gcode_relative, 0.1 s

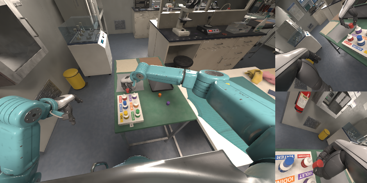R 549 1 942, 0 -1 -100, 68 73 -1, 16, tips 14 28 124, 21 60 126, 4 59 125. L 379 254 1020, 0 0 -100, -100 0 0, 96, tips 15 12 123, 21 -106 124, 4 -106 125. Base. Head -8 50. Camera 123 -11 1426, 64 -9 -77, -14 -99 0

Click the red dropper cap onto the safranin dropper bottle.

T1 G91 G1 X2.2 Y6.9 Z-5.8 A0.0 B0.0 C0.0 S1.9
T1 M100 (thumb) 0.0 1.0 0.0
